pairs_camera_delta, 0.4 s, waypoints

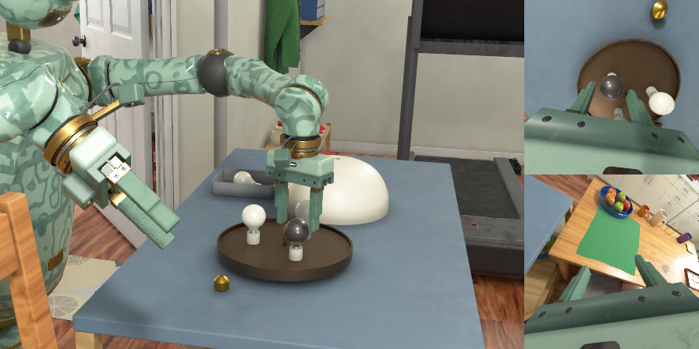R -109 60 773, 73 68 -7, 18 -29 -94, 80. L 62 79 1223, -2 96 28, -81 -18 56, 56. Base. Camera 526, 2 -96 -29

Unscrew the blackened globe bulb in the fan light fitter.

R: position x=+0 y=+0 z=+0 | L: position x=+0 y=+17 z=+5 rotation rx=+0.0 ry=+0.1 rz=-0.1 | base forward=+0 left=+0 turn_left=+0.0
